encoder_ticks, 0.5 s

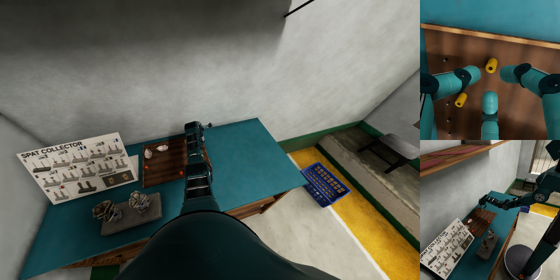R joints -4 44 49 -15 -45 -158, 712 20 71, 17 1 -99, -96 21 -17, 26, tips 0 -21 153, 18 11 153, -18 11 152. Torso joints 734. Base. Camera 107 -7 785, 64 -6 -77, -10 -100 0
2006,2548,2609,1883,1531,254,26,0,-21,153,18,11,153,-18,11,152,734,0,0,2048

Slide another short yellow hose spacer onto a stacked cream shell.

2005,2569,2543,1869,1576,272,26,0,-21,152,19,11,153,-18,11,152,734,0,0,2048
